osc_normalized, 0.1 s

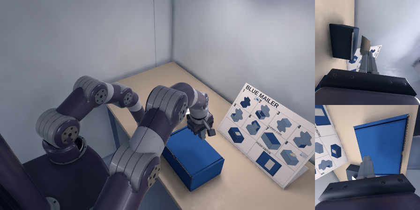R 564 51 209, 21 0 -98, -98 1 -21, 0. L 650 295 128, 97 -26 -1, 1 1 100, 0. Base. Camera 77 -409 951, 38 65 -66, 85 -53 -3

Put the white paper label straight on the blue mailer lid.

[0.006, -0.042, 0.003, 0.004, -0.015, 0.000, 1.00, -0.035, 0.001, 0.072, 0.011, -0.005, 0.016, 1.00, 0.000, 0.000, 0.000]
